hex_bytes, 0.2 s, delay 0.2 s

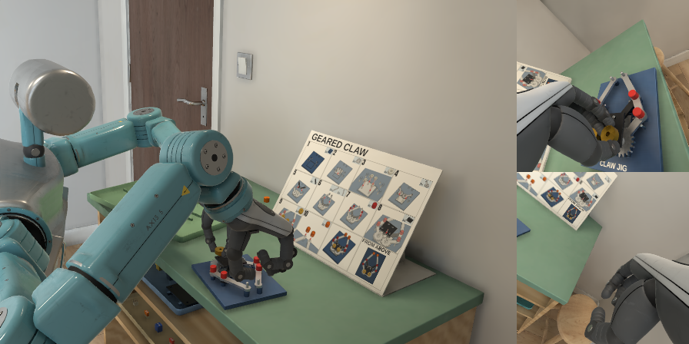R 21 367 654, 0 100 0, 90 0 44, 8, tips 18 30 107, 18 63 108, 6 43 74. L -61 511 1046, 0 100 0, -91 0 41, 16, tips 15 -30 124, 24 -62 125, 7 -61 125. Base. Camera 574, 1 30 95, 100 -5 0

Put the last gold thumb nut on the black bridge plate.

800800800800800800EAF8008008008008008008008008007FF7FD80B800800800FD5800800800800800800800800800800800800
